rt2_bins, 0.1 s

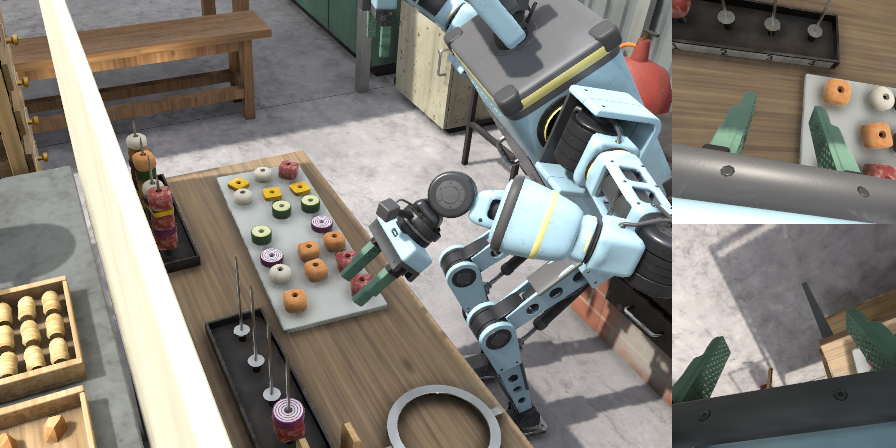R 363 -231 237, 0 0 -100, 0 100 0, 110. L 562 451 119, 71 7 -70, 10 -100 0, 51. Base. Camera 771 1260 848, -17 -79 -59, -98 20 2

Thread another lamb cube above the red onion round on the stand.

0 128 128 128 128 128 128 0 122 112 122 128 128 125 136 128 128 128
